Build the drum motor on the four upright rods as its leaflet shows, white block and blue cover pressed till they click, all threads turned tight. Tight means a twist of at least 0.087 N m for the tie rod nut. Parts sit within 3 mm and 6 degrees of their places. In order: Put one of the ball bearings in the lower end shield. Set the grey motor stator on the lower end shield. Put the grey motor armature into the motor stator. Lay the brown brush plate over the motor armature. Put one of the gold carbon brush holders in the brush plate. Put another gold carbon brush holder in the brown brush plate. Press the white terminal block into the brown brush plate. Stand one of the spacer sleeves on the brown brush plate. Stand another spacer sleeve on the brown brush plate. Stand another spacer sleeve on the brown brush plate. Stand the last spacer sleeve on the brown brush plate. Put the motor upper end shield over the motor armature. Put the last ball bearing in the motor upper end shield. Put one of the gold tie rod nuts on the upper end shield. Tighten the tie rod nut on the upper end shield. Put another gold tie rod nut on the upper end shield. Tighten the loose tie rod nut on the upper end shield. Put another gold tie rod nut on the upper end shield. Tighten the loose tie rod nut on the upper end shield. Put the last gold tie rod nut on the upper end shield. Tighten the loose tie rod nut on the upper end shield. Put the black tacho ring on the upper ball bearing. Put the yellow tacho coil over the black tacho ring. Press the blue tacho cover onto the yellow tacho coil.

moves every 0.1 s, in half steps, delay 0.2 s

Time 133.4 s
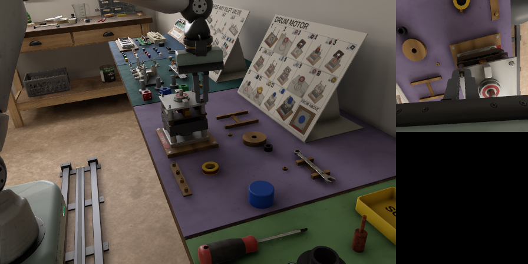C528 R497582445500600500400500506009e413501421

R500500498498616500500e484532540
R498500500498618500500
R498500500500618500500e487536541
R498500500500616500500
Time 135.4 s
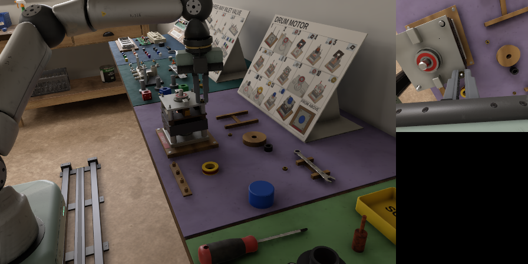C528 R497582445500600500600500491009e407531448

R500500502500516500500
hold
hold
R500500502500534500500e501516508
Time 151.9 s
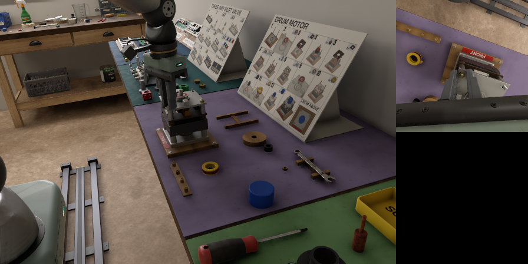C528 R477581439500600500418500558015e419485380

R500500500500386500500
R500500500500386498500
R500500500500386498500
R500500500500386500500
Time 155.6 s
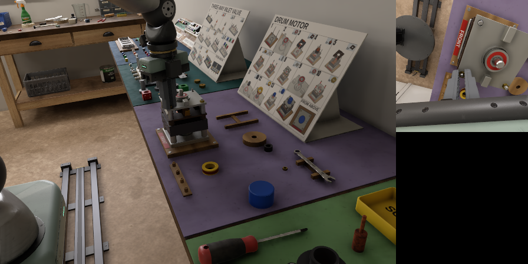C528 R477581438500600500588500548009e416485383

R500500502502616500500
R500500502502614500500
R500500502500588500500
R500500502500542500500
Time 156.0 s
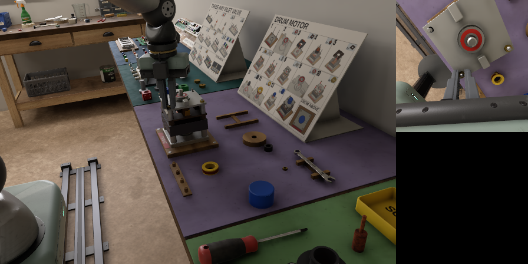C528 R477581438500600500593500463009e415485384

hold
hold
R500500502500500500510
R500500502500500500506
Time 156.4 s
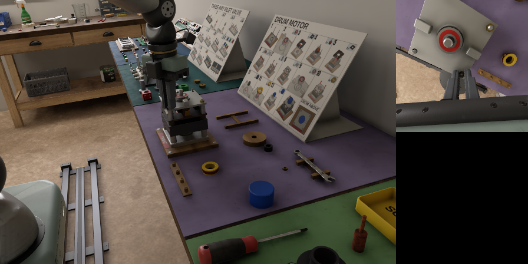C528 R477581438500600500578500437009e415485384

hold
hold
R500500500500492500500
R500500500500450500500
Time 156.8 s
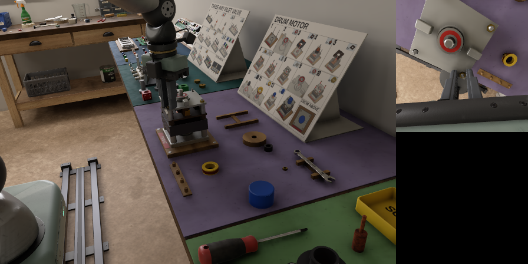C528 R476581439500600500578500437015e415485384

R500500500500408500500
R502500498500390500500
R500500498500386500500
R500500500502386500500
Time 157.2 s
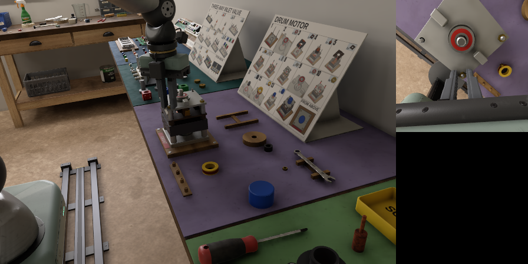C528 R476581439500600500598500480015e416485384

R500500500500386500500
R500502500500386500500
R500502500500386500500
R500500500500386500500
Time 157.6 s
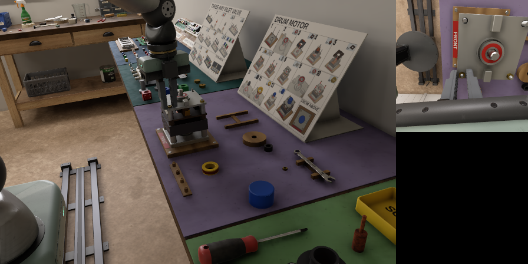C528 R477581439500600500579500562015e416485383

R500500500500386500500
R500500500500386500500
R500500500500386500500
R500500500500386500500
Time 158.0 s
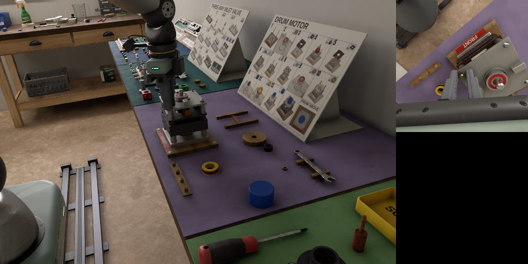C528 R477582439500600500503500600015e417485381

R500500500498386500500
R500500500498386500500
R500500500500384500500
R500500500500384500500
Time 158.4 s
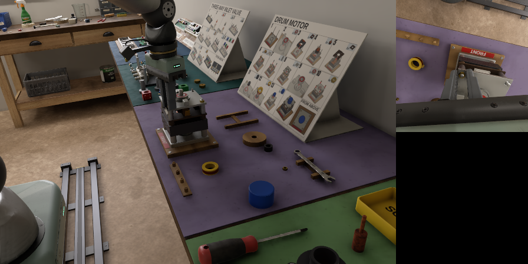C528 R477582439500600500426500567015e419485380

R500500500500386500500
R500500500500386500500
R500500500500386500500
R500500500500386500500
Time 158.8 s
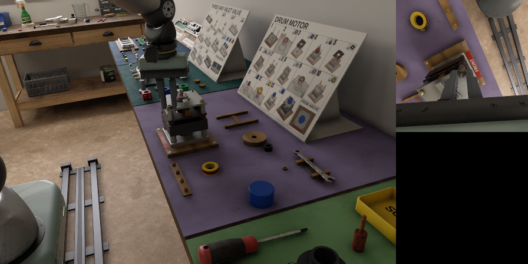C528 R477582439500600500401500485015e420485379

R500500500500386500500
R500500500500386500500
R500500500500394500500
R500500500500434500500
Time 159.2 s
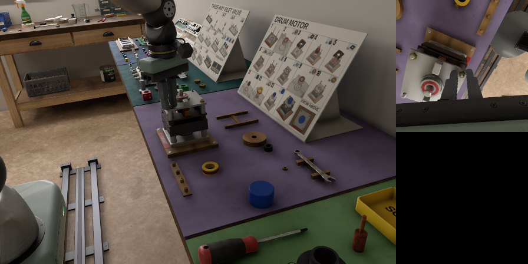C528 R477582439500600500448500415015e421485378

hold
hold
R500500500500500500500
hold
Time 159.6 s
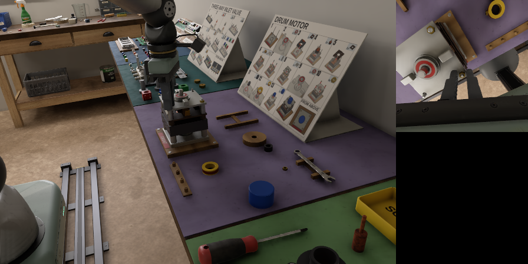C528 R476582439500600500485500401015e422485377

R500500500500500500485
hold
hold
hold
R500500500500508500500
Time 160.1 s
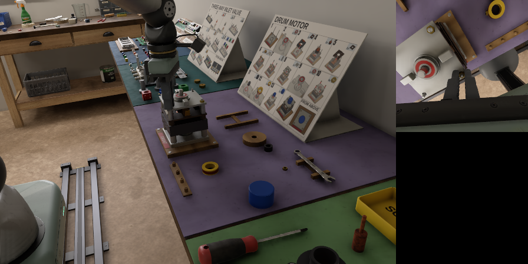C528 R476582439500600500485500401009e422485377

R500500500500548500500
R500500500500592500500
R500500500500610500500
R500500500500614500500
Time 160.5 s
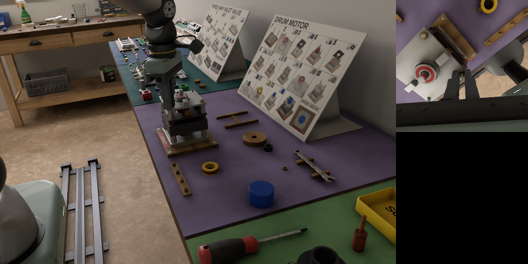C528 R476582439500600500451500413009e421485378

R500500500500614500500
R500500500500614500500
R500500500500614500500
R500500500500614500500
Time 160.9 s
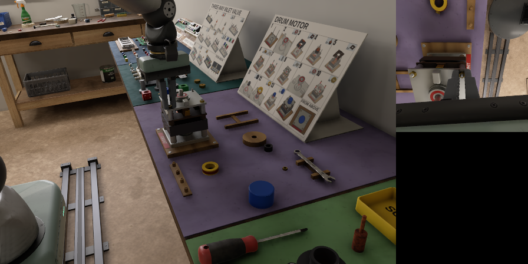C528 R477582439500600500402500481009e420485379

R500500500500614500500
R498500500500614500500
R498500500500614500500
R498500500500614500500
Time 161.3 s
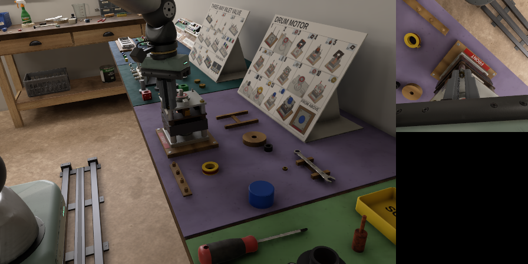C528 R477582439500600500422500563009e418485381

R498500500500614500500
R498500500500614500500
R498500500500614500500
R498500500500614500500
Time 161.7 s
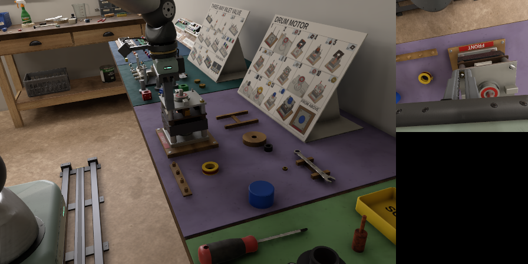C528 R477582439500600500498500600009e417485382

R498500502500614502500
R498500502500614500500
R498500502500614500500
R498500502502614500500
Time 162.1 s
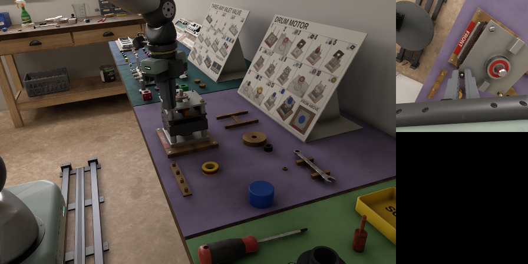C528 R477582438500600499576500565009e416485383

R498500502502616500500
R500500502502614500500
R500500502500614500500
R500500502500606500500
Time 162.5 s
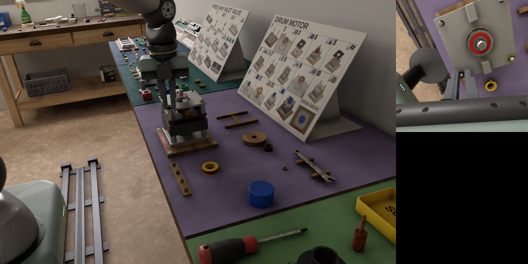C528 R477582438500600500599500484009e415485384

R500500502500566500500
hold
hold
R500500502500500500500
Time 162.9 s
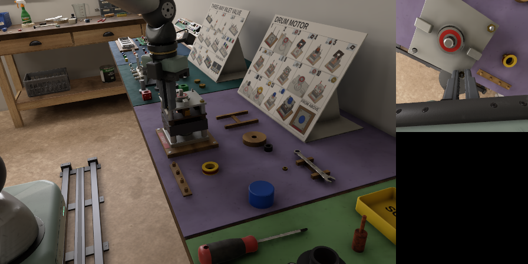C528 R477582438500600500578500438009e415485384

hold
R500500502500500500510
R500500502500498500506
hold
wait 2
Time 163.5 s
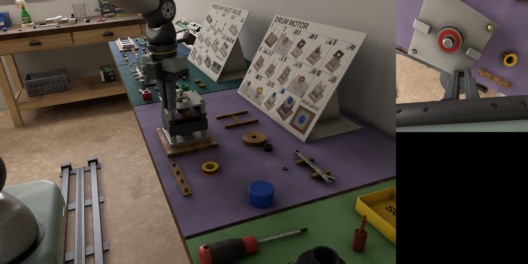C528 R477582438500600500578500437009e415485385

hold
R500500500500492500500
R500500500500452500500
R500500500500408500500
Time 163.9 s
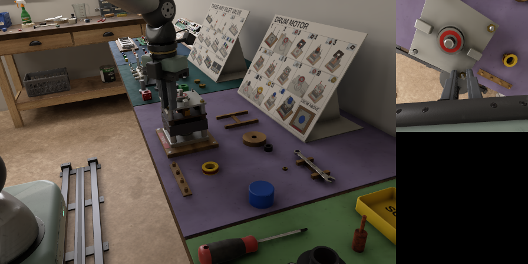C528 R476582439500600500579500438015e415485385

R500500500500390500500
R500500498500386500500
R500500498500386500500
R500500500500386500500
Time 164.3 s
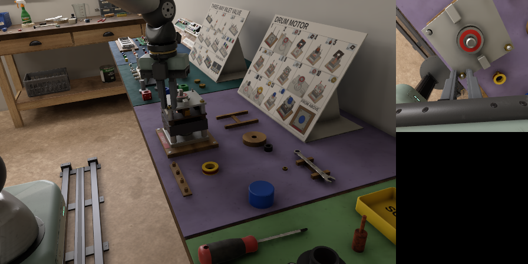C528 R476582439500600500600500501015e416485384

R500500500500386500500
R500500500500386500500
R500500500500386500500
R500500500500386500500
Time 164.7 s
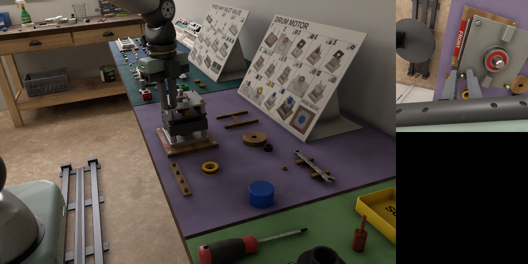C528 R476582439500600500563500577015e417485382

R500500500500386500500
R500500500500386500500
R500500500500384500500
R500500500500384500500
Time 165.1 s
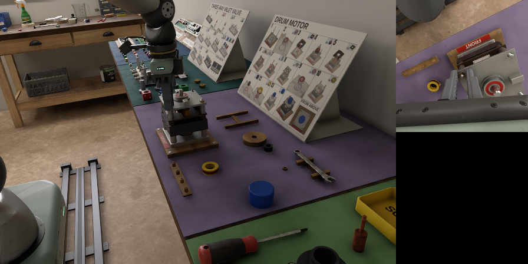C528 R476582439500600500482500598015e417485381

R500500500500386500500
R500500500500386500500
R500500500498386500500
R500500500498386500500
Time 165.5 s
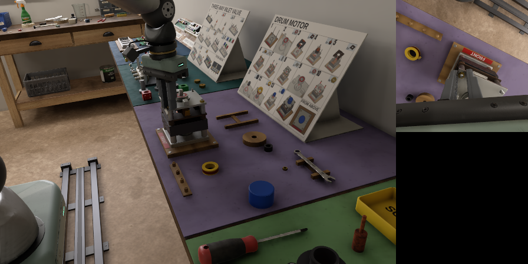C528 R476582439500600500413500549015e419485380

R500500500500386500500
R502500500500386500500
R500500500500386500500
R500500500500386500500
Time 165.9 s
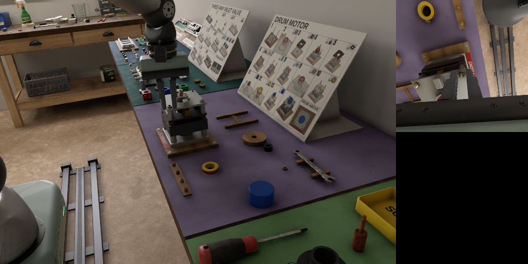C528 R476582439500600500407500464015e420485379

R500500500500386500500
R500500500500394500500
R500500500500434500500
hold
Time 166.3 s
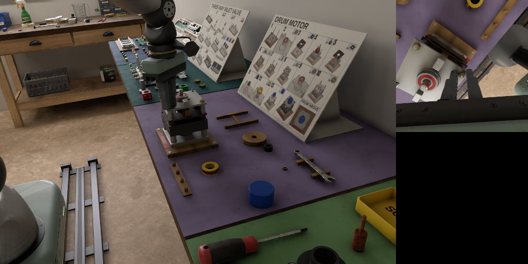C528 R477582439500600500466500406015e421485378

hold
R500500500500500500500
hold
R500500500500500500485
hold
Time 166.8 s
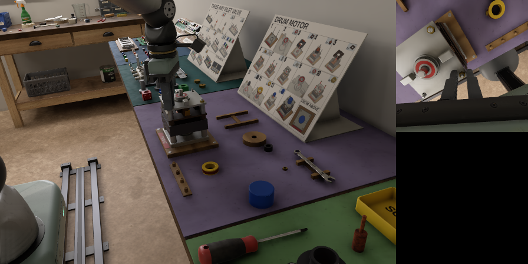C528 R477582439500600500485500401015e421485378

hold
hold
R500500500500508500500
R500500500500548500500
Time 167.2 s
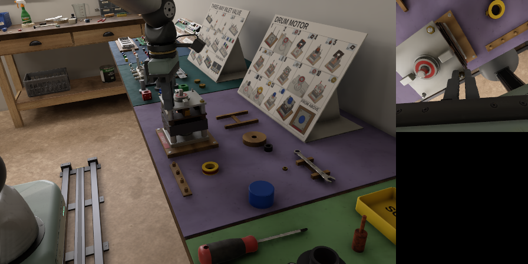C528 R477582439500600500485500401009e421485378

R500500500500592500500
R500500500500610500500
R500500500500612500500
R500500500500612500500
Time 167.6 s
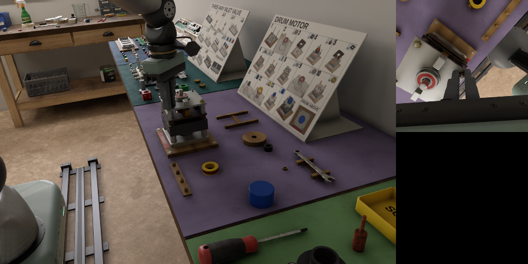C528 R477582439500600500434500425009e421485379

R500500500500614500500
R500500500500614500500
R500500500500614500500
R500500500500614500500
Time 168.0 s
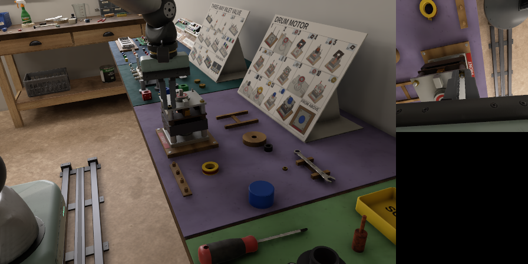C528 R477582439500600500400500502009e419485380

R498500500500614500500
R498500500500614500500
R498500500500614500500
R498500500500614500500
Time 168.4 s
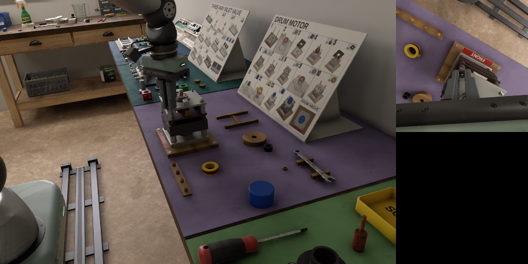C528 R477582439500600500437500577009e418485381

R498500500500614500500
R498500500500614500500
R498500500500614500500
R498500502500614500500
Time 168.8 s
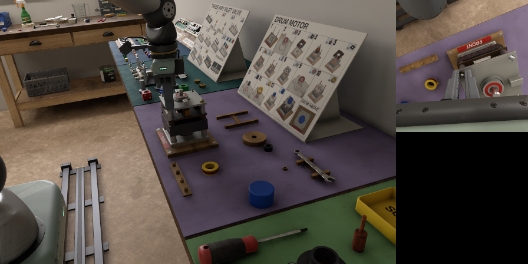C528 R477582439500600500518500598009e417485382

R498500502500606500500
R498500502500566500500
R498500502500524500500
hold
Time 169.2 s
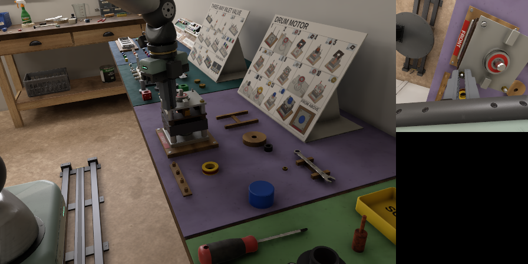C528 R477582438500600500578500563009e416485383

hold
R498500502500544500500
R498500502500586500500
R498500502500602500500
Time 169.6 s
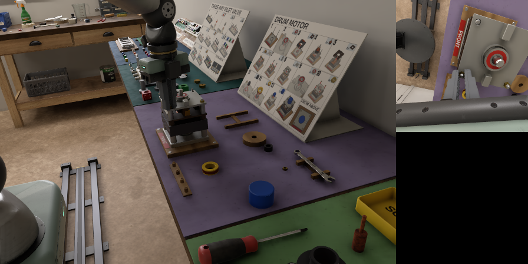C528 R477582438500600500586500550009e416485383

R500500502500596500500
R500500502500560500500
R500500502500522500500
hold
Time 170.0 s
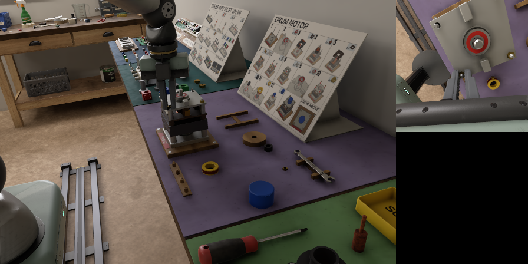C528 R477582438500600500600500490009e416485384

hold
R500500502500500500510
R500500502500500500506
hold
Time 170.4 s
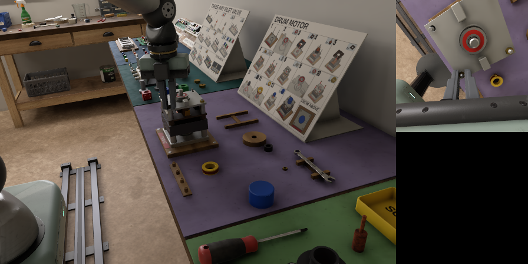C528 R477582438500600500599500488009e416485384

hold
hold
hold
hold
hold
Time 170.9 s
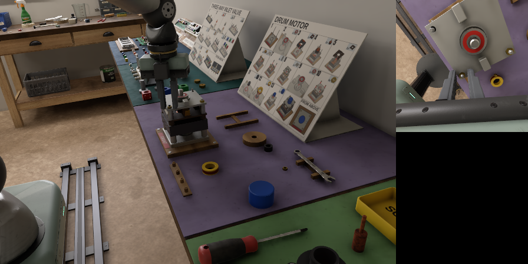C528 R477582439500600500599500488016e416485384

hold
hold
R504470496500494500500
R515446492500484500500
R547462479502450500500
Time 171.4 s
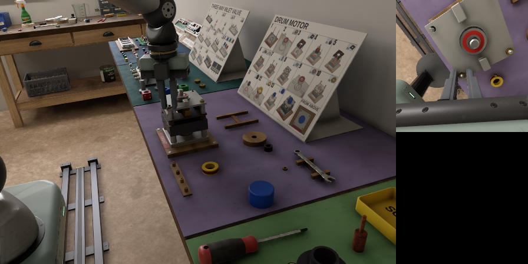C528 R477579439500600499599500490015e415485383

R578498466500416500505
R593526460500402500500
R591540458500400500500
R593548458500398500500
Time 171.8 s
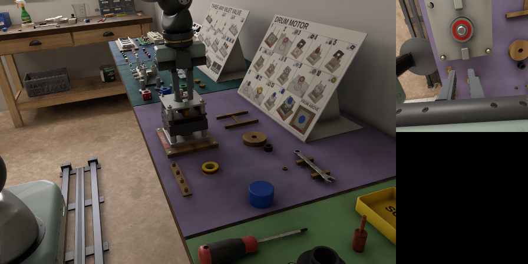C528 R492577432500600500590500543020e422487384

R593550458500398498500
R593548460500398498500
R593546460500398500500
R591548458500398500500
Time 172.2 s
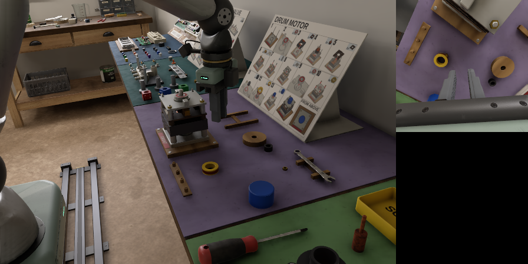C528 R512587423500600500535500594020e438493385

R591548458500398500500
R591546460500398498500
R586544463500404498500
R568534469500424498500
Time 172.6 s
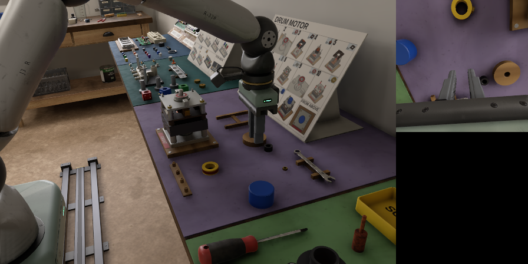C528 R533598414500600500459500591020e456504381

R547524479500448500500
R523512490500474500500
hold
hold
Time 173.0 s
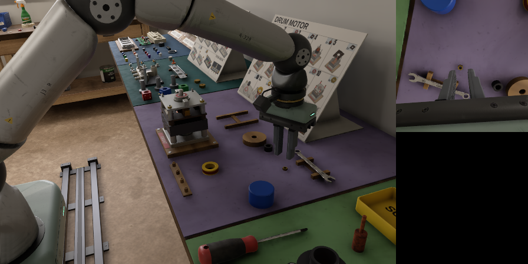C528 R544604408499600500426500567020e465512377

hold
hold
R500502500500480500500
R500506500500458500500
R500510500500436500500
